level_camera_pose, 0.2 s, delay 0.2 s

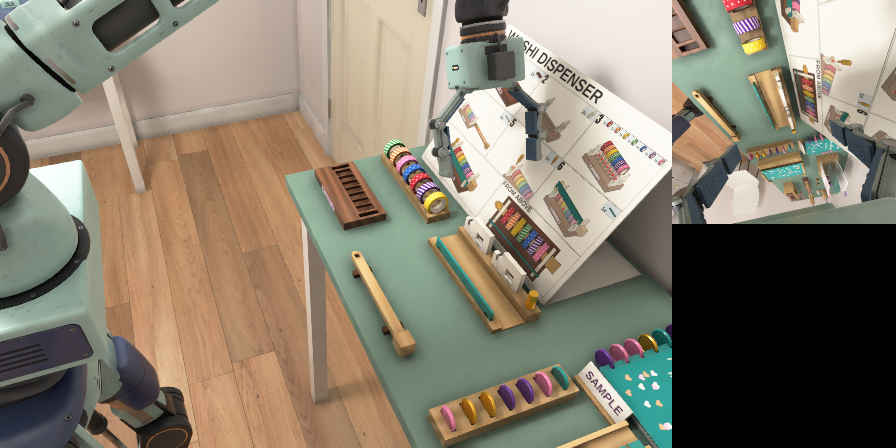R 234 494 669, 13 87 -47, 95 3 32, 138. Base. Camera 672, 0 67 74, 100 0 0
R558624417513587453595503532138 B500500500

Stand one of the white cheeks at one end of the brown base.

R559623419516587453594500533138
